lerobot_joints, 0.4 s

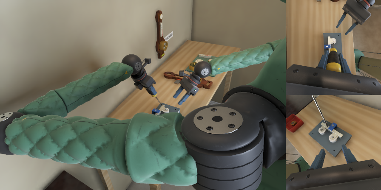R joints 52 59 -79 120 -104 40 -19, 634 -142 97, 19 64 -74, 96 -28 0, 54. L joints 78 42 -90 118 -96 62 -7, 655 12 220, 1 -43 -90, -99 -14 5, 30. Torso joints 824. Camera -57 457 848, 69 -38 -61, -55 -83 -10
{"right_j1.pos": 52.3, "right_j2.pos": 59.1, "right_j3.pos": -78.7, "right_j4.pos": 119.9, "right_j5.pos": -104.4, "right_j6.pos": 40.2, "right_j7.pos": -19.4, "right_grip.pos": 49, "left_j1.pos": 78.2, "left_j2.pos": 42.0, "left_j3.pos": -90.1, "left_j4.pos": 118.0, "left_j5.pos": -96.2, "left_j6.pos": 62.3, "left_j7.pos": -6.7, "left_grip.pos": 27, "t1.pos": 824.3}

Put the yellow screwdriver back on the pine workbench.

{"right_j1.pos": 57.3, "right_j2.pos": 55.8, "right_j3.pos": -77.0, "right_j4.pos": 121.6, "right_j5.pos": -97.8, "right_j6.pos": 44.4, "right_j7.pos": -21.7, "right_grip.pos": 49, "left_j1.pos": 69.4, "left_j2.pos": 51.1, "left_j3.pos": -84.7, "left_j4.pos": 118.6, "left_j5.pos": -89.0, "left_j6.pos": 49.2, "left_j7.pos": 20.1, "left_grip.pos": 0, "t1.pos": 825.7}
